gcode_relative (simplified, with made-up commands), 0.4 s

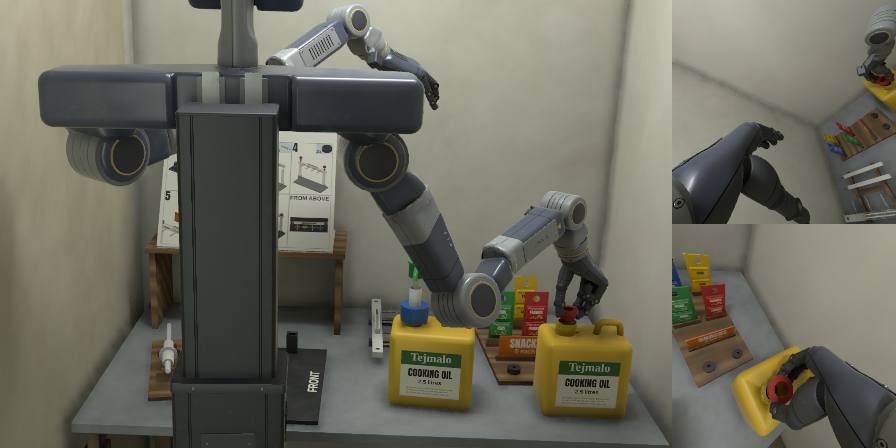R 332 -637 214, -4 21 -98, 46 -87 -20, 30, tips 15 24 125, 24 70 125, 6 68 125, -10 41 59, -21 41 53. L 560 -318 582, 36 -10 -93, -14 98 -16, 96, tips 15 12 123, 21 -106 124, 4 -106 125, -13 -107 122, -28 -104 102. Base. Camera -1290 -114 859, 96 -3 -28, -2 -100 2

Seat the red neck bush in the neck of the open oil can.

T1 G91 G1 X-0.2 Y1.5 Z-8.2 A0.8 B1.0 C0.0 S15.1
T2 G91 G1 X-0.1 Y0.3 Z0.3
